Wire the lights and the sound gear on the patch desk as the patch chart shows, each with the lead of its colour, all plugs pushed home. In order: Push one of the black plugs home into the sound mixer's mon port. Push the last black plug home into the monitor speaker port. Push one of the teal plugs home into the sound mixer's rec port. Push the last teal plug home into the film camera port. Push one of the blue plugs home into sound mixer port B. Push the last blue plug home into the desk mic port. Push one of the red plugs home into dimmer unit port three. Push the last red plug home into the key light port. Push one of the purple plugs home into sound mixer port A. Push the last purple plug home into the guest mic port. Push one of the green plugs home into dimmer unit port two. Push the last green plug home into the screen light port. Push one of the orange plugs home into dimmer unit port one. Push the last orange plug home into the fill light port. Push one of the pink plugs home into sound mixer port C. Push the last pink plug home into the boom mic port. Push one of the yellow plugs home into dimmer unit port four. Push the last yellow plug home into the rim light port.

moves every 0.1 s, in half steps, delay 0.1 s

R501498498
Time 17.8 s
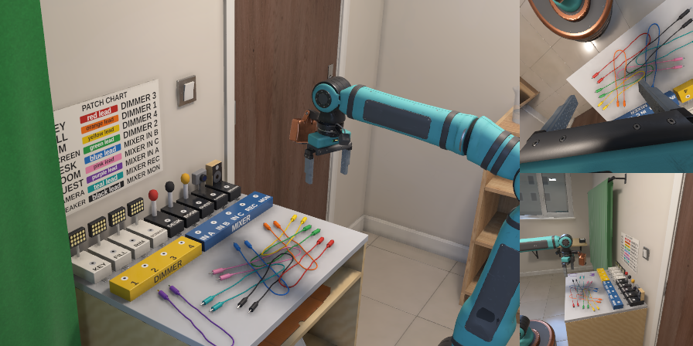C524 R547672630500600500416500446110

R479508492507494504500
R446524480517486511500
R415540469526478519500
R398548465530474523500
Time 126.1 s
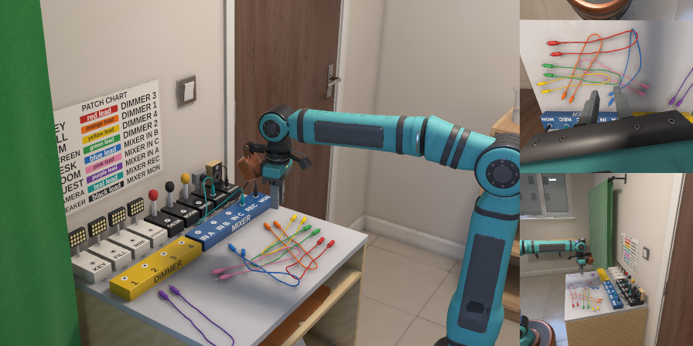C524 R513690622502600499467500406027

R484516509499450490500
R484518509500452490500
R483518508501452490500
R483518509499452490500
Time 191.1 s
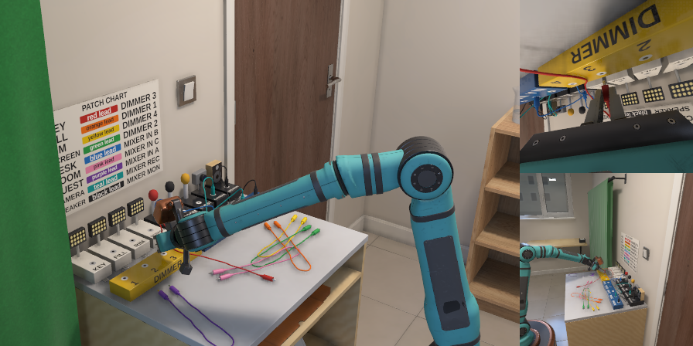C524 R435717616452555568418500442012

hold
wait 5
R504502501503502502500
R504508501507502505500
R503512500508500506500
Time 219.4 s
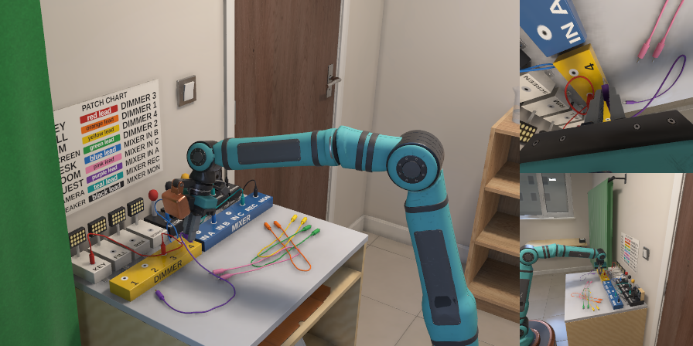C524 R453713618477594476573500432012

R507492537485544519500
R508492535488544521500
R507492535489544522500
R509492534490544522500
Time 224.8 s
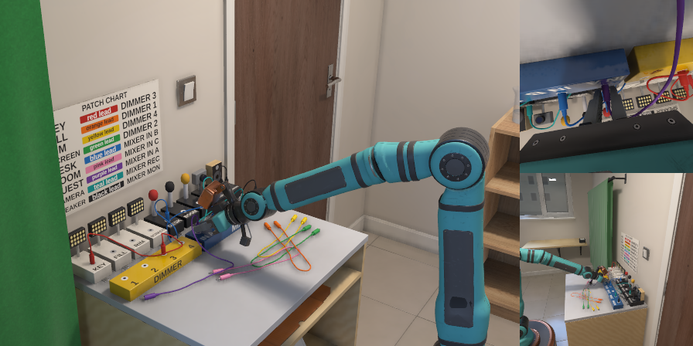C524 R456722647423553535458500409026

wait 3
R527462487498500496500
R547428474497500493500
R552396460492502484500
R538390448487504473500
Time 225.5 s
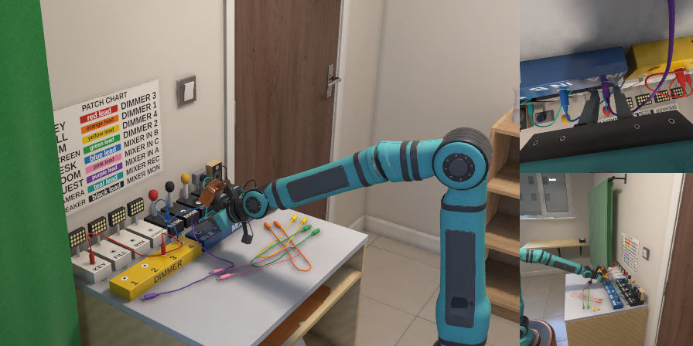C524 R460716645424555535458500409026

R519406427483506464500
R511428406481508458500
R511444384479508457500
R510454375479510457500
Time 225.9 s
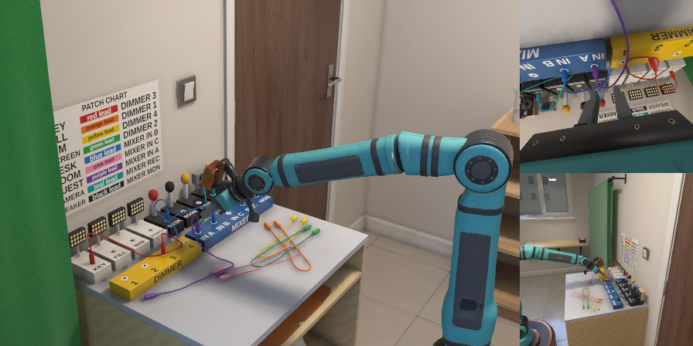C524 R464702633437572531455500411026

R508460370476510456500
R507464367475510457500
R508464364474510457500
R507464363474508457500
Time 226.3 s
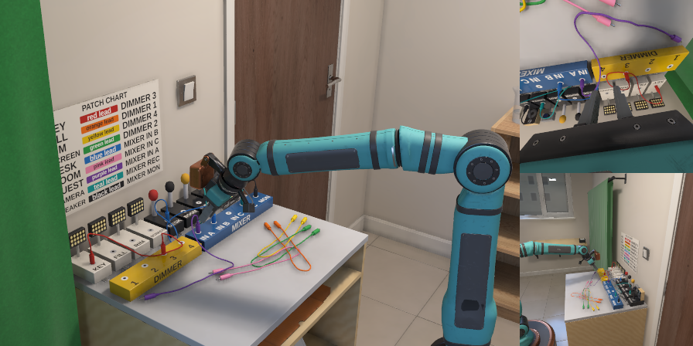C524 R465696613458587524450500413026

R508464363473508458500
R508466367472508458500
R509468377474508462500
R507472391476508466500
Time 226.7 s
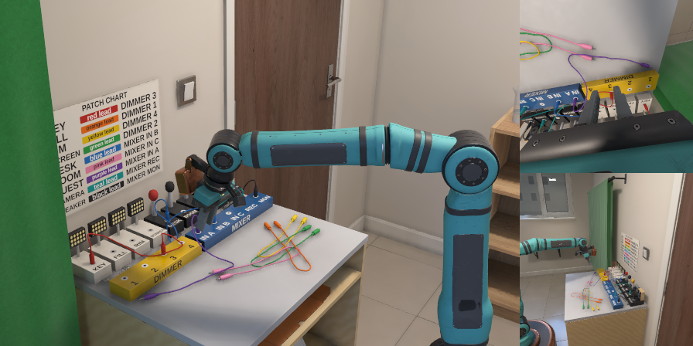C524 R466691591480597513446500416026

R505476413482506473500
R504482435485504478500
R502488457
R503494476493500493500
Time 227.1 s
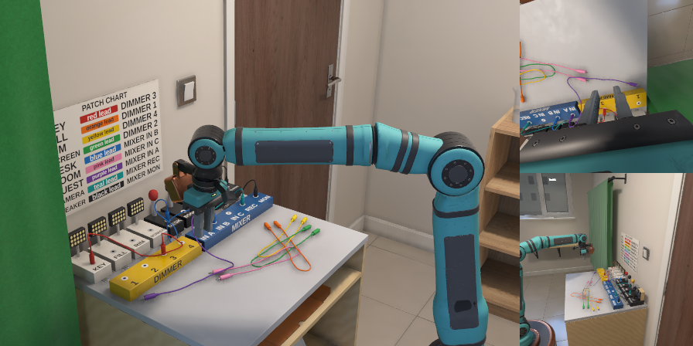C524 R466687578495600505443501418026

hold
hold
hold
R493500497498516497500
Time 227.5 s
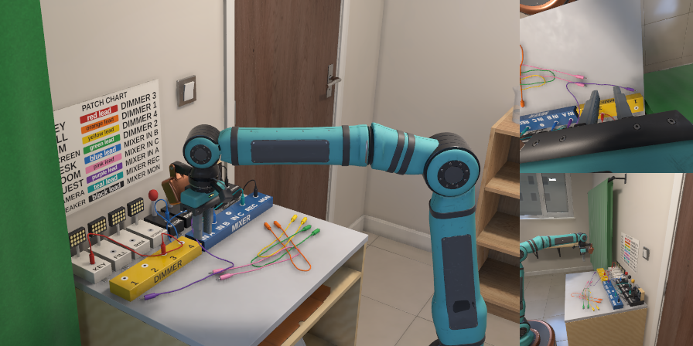C524 R466687576497600502443500418026

R486500498495530493500
R476502498491544491500
R475504497490548490500
R475502499489548491500
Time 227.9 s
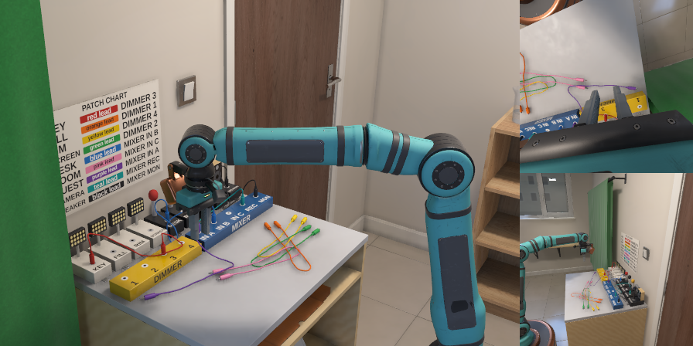C524 R464687576500600500433500426026

R477502498490548490500
R476502498488548493500
R474502498488550493500
R475502498487550494500
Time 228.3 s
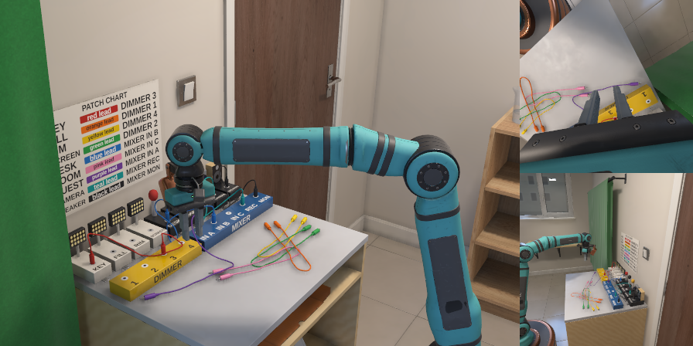C524 R459688575504600493414500450026

R473502499487548495500
R475504497486548496500
R475502497486548497500
R473502498486548498500
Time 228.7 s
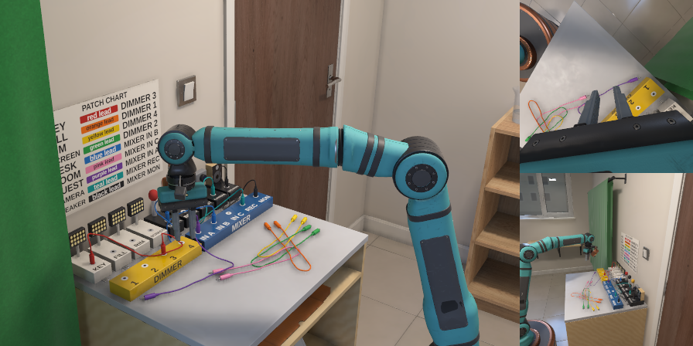C524 R455689575504599484403500475026

R474502498486548499500
R474502500486548500500
R474502500488548501500
R474502500486550502500
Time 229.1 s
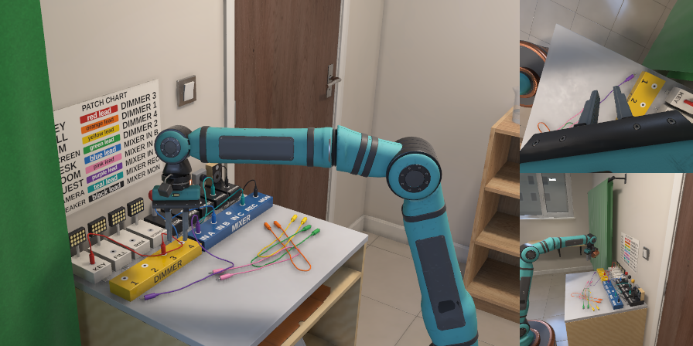C524 R450690575500597476400500502026

R474502499486550503500
R474502499486550504500
R476500501487548505500
R473500501487548506500
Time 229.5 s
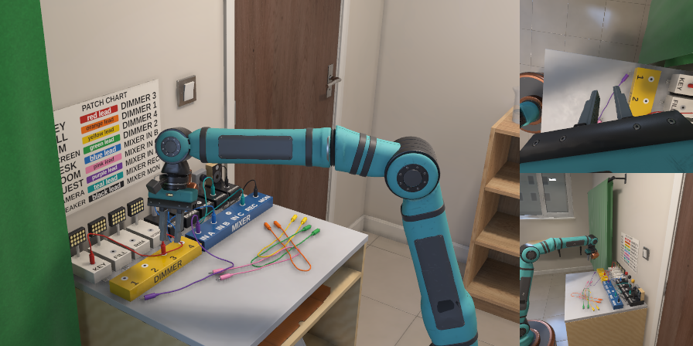C524 R445691575491595470404500529026

R475502500487548506500
R474502500488548507500
R475502499488548508500
R475502501489548509500
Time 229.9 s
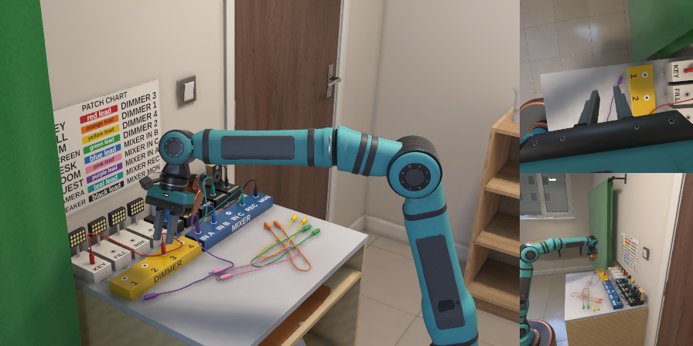C524 R441692575480592468416500554026

R474502501490550510500
R473504501490550510500
R474508502491548511500
R476534502490546513500
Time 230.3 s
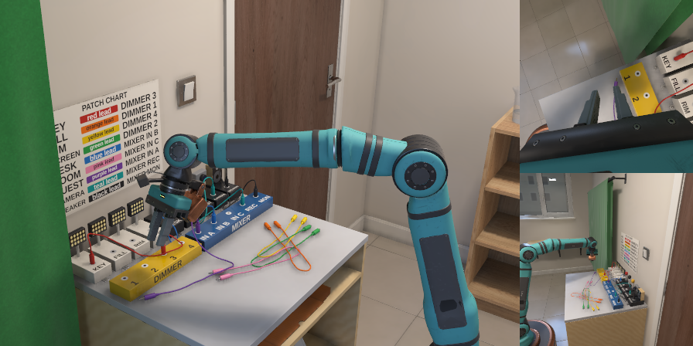C524 R436692575467589470433500575026

R479562500491544514500
R484598501492534514500
R490620501494522513500
R497624501496510511500
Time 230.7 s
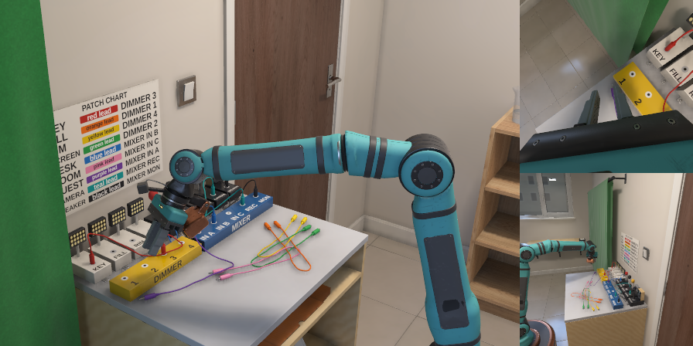C524 R432703575454585474452500588026

R502614501
R504588500497500505500
R504564500498500504500
R504538500
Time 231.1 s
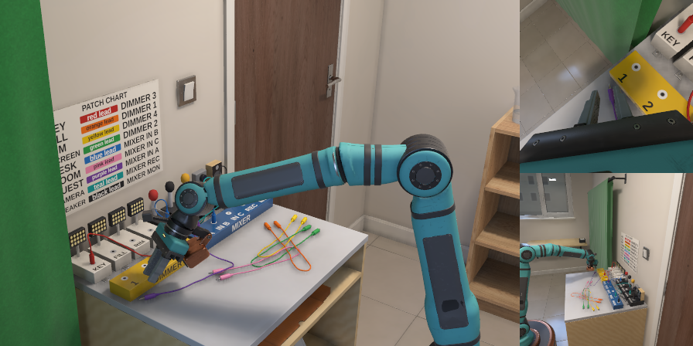C524 R432721576450582474454500589026

R503520499
hold
hold
R503498499
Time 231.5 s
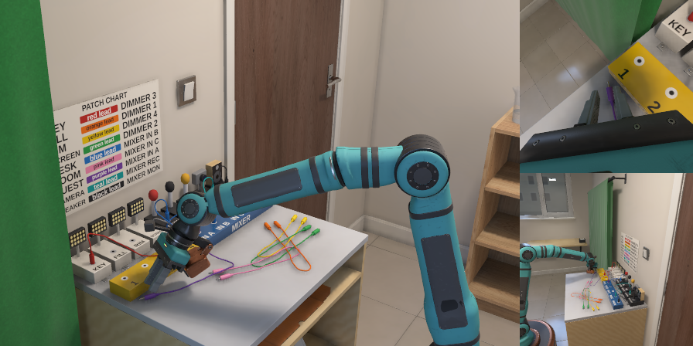C524 R432725576449582474454500589026

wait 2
R501510503500498500500
R499524506
R499536506
R500536504
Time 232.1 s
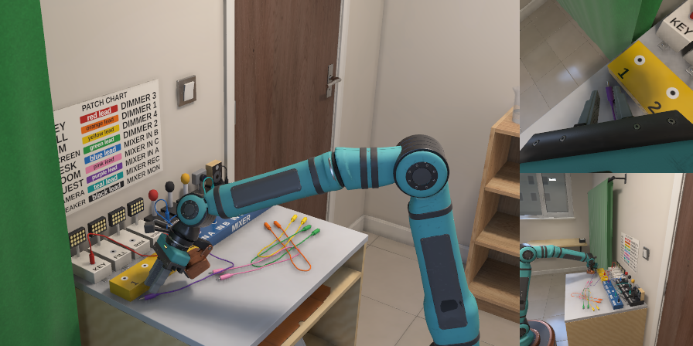C524 R432728576450582473454500589026

R502526501
R502516501
R503508499
hold
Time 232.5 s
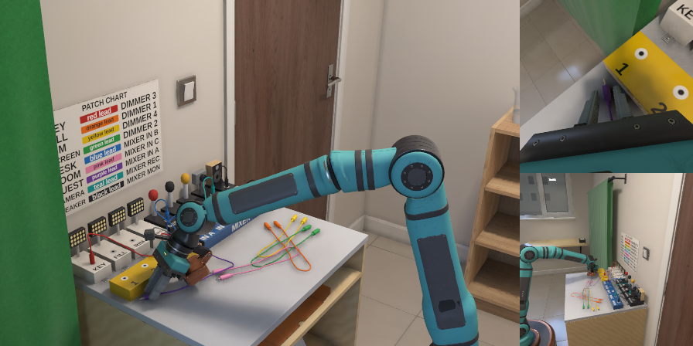C524 R432732577450582473453500588026

hold
hold
R503496499500498500474
hold
hold
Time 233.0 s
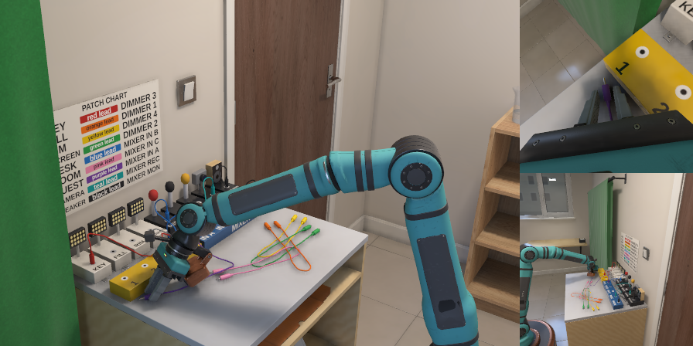C524 R432733577450582473453500588026

hold
hold
hold
hold
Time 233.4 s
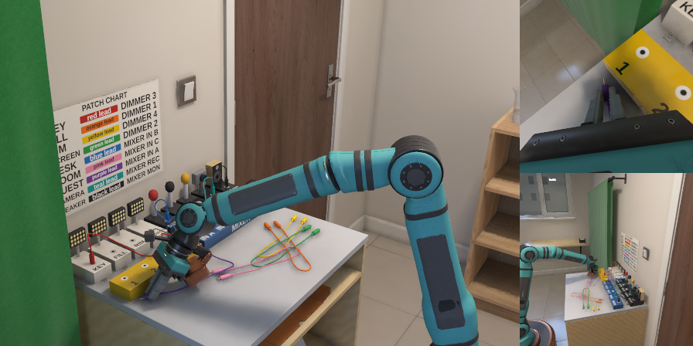C524 R432733577450582473453500588012

hold
R503452499505500496500
R503406499507500490500
R502364501510500485500
R503352504509498482500
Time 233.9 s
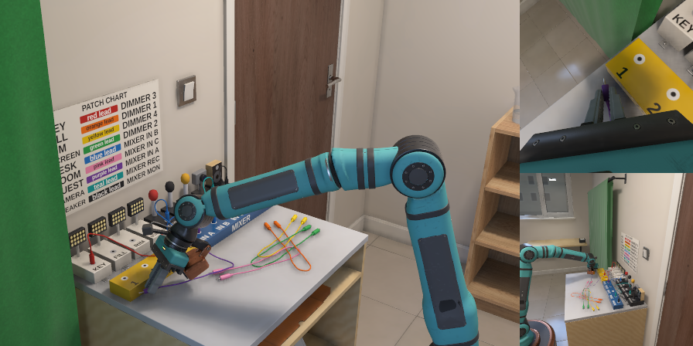C524 R432722576453585475453500588012

R504356514511492479500
R506366526512484477500
R510394544516474475500
R512428558517466475500
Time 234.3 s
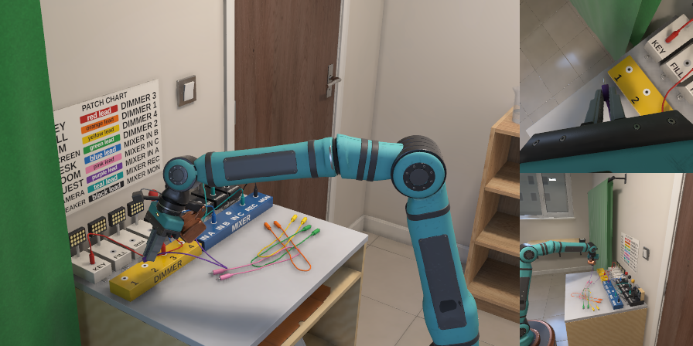C524 R432701580466591479447500585012

R515458566517458477500
R517478570517456480500
R517488572518454481500
R518490573519456482500
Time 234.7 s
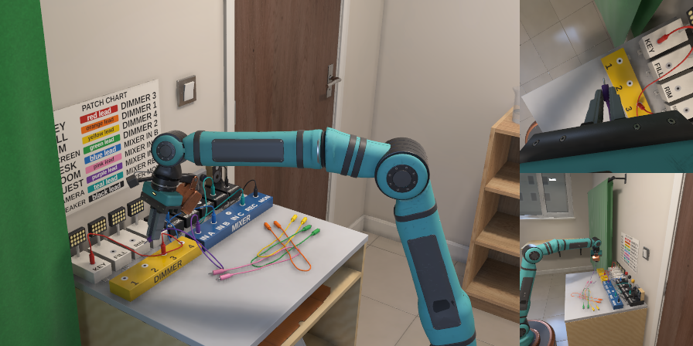C524 R434696589480596481431500572012

R518492572520456483500
R517492572521456485500
R517492572520454487500
R516492571521454488500
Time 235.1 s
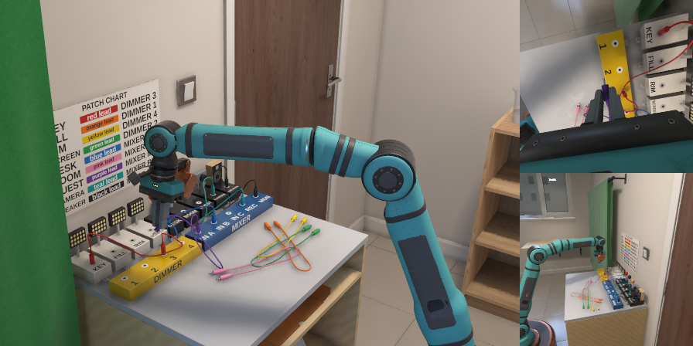C524 R437695602494599489413500550012

R517490573524454490500
R517490574525456492500
R517490573526456494500
R517490573525456493500
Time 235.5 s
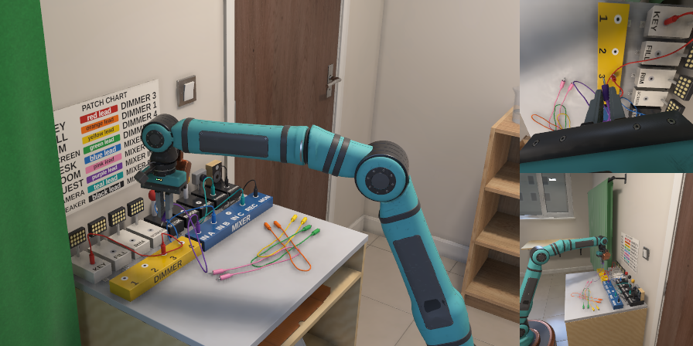C524 R439694614500600501404500527012

R516490572526456495500
R518490574526456497500
R517490574526456500500
R518490575526456502500
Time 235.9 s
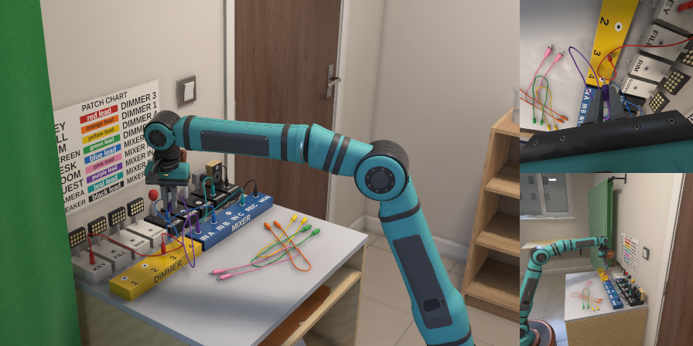C524 R441693625501599513400500505012

R518490574526456503500
R517490575526456503500
R517488574526456505500
R516488574525456506500
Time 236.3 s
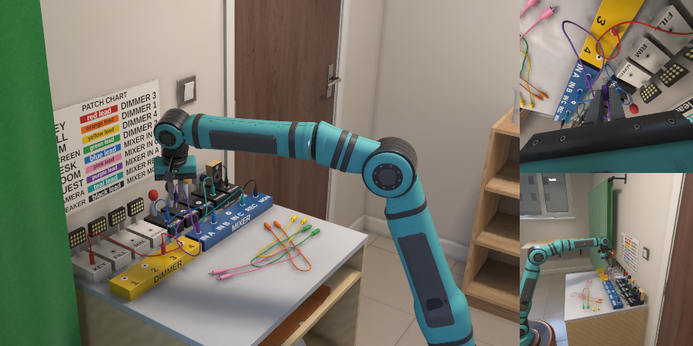C524 R444691638494596528403500478012

R516490573524456510500
R516490573526456512500
R516488574525454513500
R516490574522454514500
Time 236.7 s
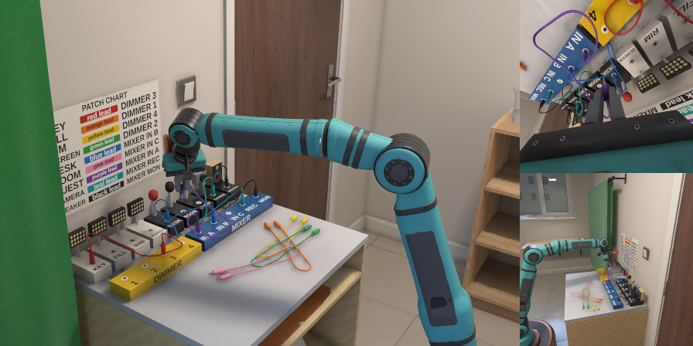C524 R446690650481591537411500454012

R516488574521456515500
R516490575520456517500
R515488573520456516500
R516488574519456518500
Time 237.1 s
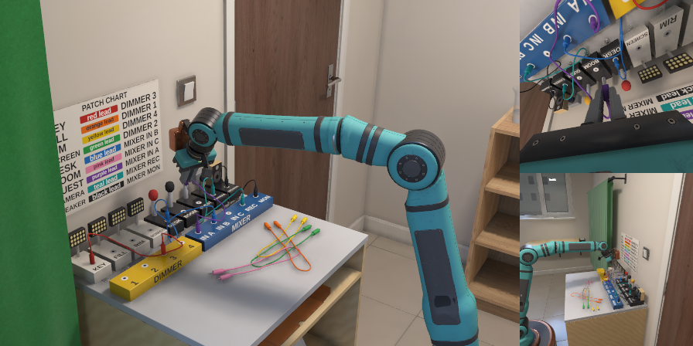C524 R448689662464584540425500433012

R514488574518456519500
R517488574517456523500
R516490573514456522500
R516490573513456523500
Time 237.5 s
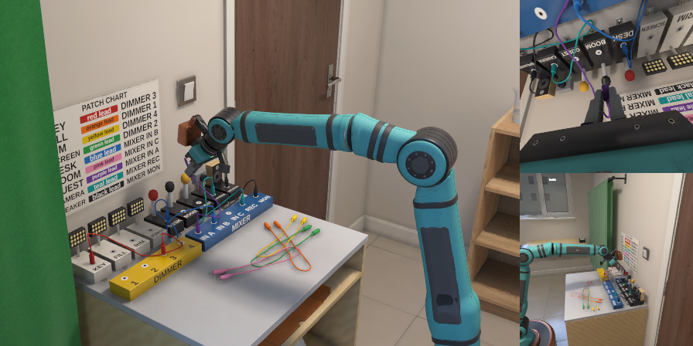C524 R450688674446576536444500417012

R514490575513456523500
R514492575511456523500
R516508575510456524500
R516534572508458525500
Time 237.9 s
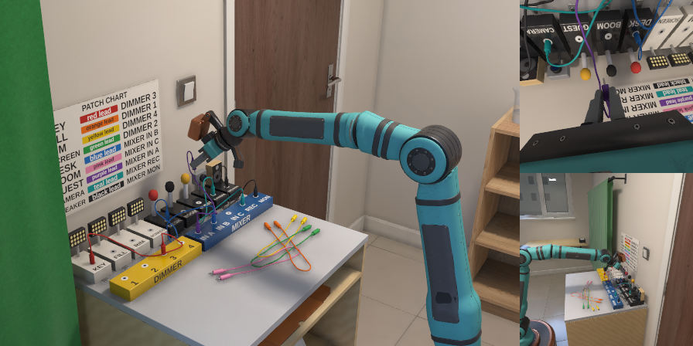C524 R451687686429566525466500406012

R512572557507466521500
R508604541505476515500
R505614521502486510500
R502612508
